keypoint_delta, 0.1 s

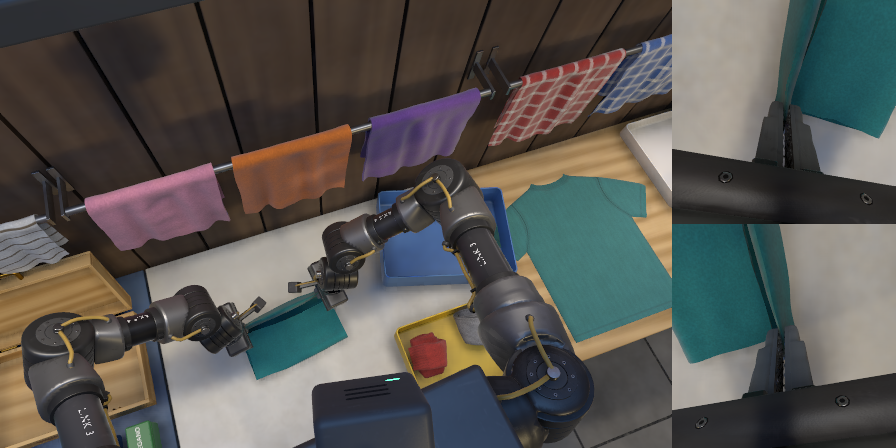R -34 1200 363, -21 97 10, -43 -18 88, 4. L -221 1202 271, 5 97 22, 44 18 -88, 4. Camera 1284, 0 91 42, 100 0 0

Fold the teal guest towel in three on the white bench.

R513507472492497517497496509 L513507474492497517497496509
